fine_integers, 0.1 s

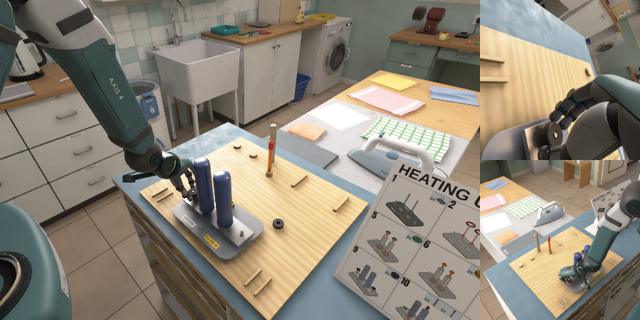R 488 116 62, 16 -23 -96, 82 58 0, 32, tips 15 23 124, 24 71 125, 6 71 125. Base. Camera 204 -392 592, 55 58 -60, 72 -69 -2
48824,11572,6212,13255,25666,-1891,3237,1476,2322,12433,2399,7063,12537,620,7056,12500,0,0,0

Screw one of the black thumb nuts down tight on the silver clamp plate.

47379,12189,6201,12739,25760,-1891,3245,1494,2369,12423,2397,7088,12534,617,7057,12496,-2,0,1
